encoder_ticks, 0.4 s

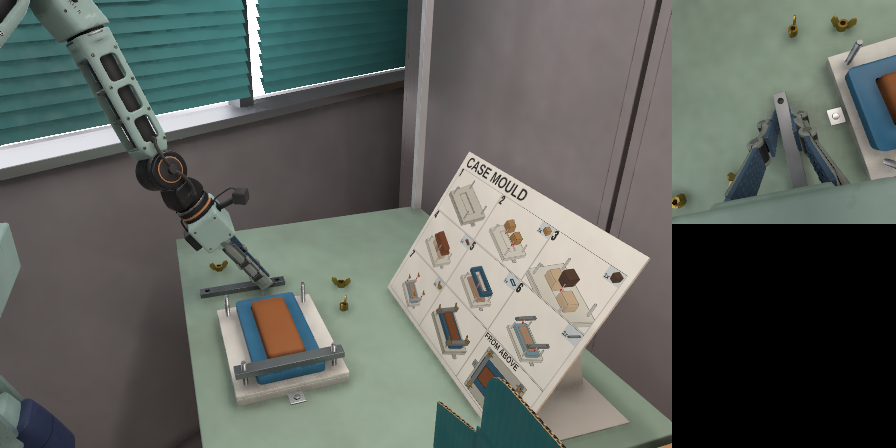R joints -61 50 -27 125 13 -16 -146, 483 219 24, 55 0 -84, -1 -100 -1, 19. Torso joints 393. Base. Camera 341 -709 568, 28 86 -42, 95 -31 -1
1358,2612,1743,3472,2196,1869,391,19,393,0,0,2048

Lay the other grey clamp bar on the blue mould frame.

1348,2542,1712,3499,2173,1906,379,0,393,0,0,2048
